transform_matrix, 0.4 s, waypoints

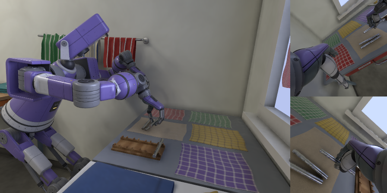R 605 35 839, 0 0 -100, 100 2 0, 7, tips 16 34 123, 21 56 125, 4 56 125, -12 55 121. L 416 328 953, 0 0 -100, -100 0 0, 96, tips 15 12 123, 21 -106 124, 4 -106 125, -13 -107 122. Base. Camera 778 -838 1157, -25 94 -21, 96 27 6
right matrix: -0.024 1.000 -0.004 0.605 1.000 0.024 -0.002 0.035 -0.002 -0.004 -1.000 0.839; gripper: 0.007; thumb: 0.016 0.034 0.123; index: 0.021 0.056 0.125; middle: 0.004 0.056 0.125; ring: -0.012 0.055 0.121
left matrix: 0.000 -1.000 -0.001 0.416 -1.000 0.000 0.002 0.328 -0.002 0.001 -1.000 0.953; gripper: 0.096; thumb: 0.015 0.012 0.123; index: 0.021 -0.106 0.124; middle: 0.004 -0.106 0.125; ring: -0.013 -0.107 0.122
base: 0.000 0.000 0.000

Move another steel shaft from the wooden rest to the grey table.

right matrix: -0.038 0.999 0.004 0.602 0.999 0.038 0.005 0.097 0.005 0.004 -1.000 0.839; gripper: 0.000; thumb: 0.016 0.053 0.116; index: 0.020 0.044 0.120; middle: 0.004 0.050 0.122; ring: -0.012 0.053 0.120
left matrix: 0.000 -1.000 0.000 0.415 -1.000 0.000 0.000 0.328 0.000 0.000 -1.000 0.953
